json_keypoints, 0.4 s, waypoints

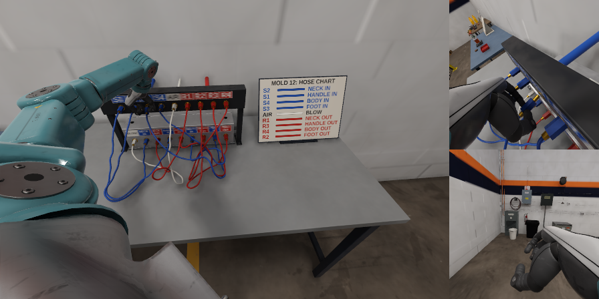R 395 -476 1066, 68 21 -71, 52 -81 26, 16, tips 17 25 106, 17 69 108, 6 43 74. L 387 728 1046, 32 -2 -95, 67 -71 24, 5, tips 20 -33 107, 18 -59 108, 6 -46 62. Base. Head 42 42. Camera 105 56 1449, 55 50 -67, 67 -74 0
{"right": {"points": [313.7, -501.3, 1150.2, 385.4, -461.0, 1060.9, 404.3, -490.6, 1070.2], "thumb": [17.2, 25.0, 106.2], "index": [17.0, 69.2, 107.8], "middle": [6.3, 43.4, 74.2]}, "left": {"points": [348.6, 730.3, 1159.4, 394.8, 719.5, 1048.5, 378.5, 736.9, 1042.7], "thumb": [20.4, -32.7, 106.9], "index": [18.1, -58.8, 108.1], "middle": [6.3, -45.7, 62.1]}, "base": [0.0, 0.0, 0.000], "head": [0.734, 0.734]}

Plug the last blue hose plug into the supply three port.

{"right": {"points": [313.7, -501.3, 1150.2, 385.5, -461.1, 1060.9, 404.4, -490.5, 1070.2], "thumb": [17.1, 24.2, 106.4], "index": [17.1, 69.8, 108.0], "middle": [6.3, 43.4, 74.3]}, "left": {"points": [350.2, 728.9, 1158.2, 394.9, 719.7, 1046.8, 381.5, 733.9, 1042.1], "thumb": [20.7, -45.2, 100.0], "index": [20.7, -46.3, 100.6], "middle": [6.4, -45.4, 61.4]}, "base": [0.1, -0.1, 0.000], "head": [0.733, 0.734]}
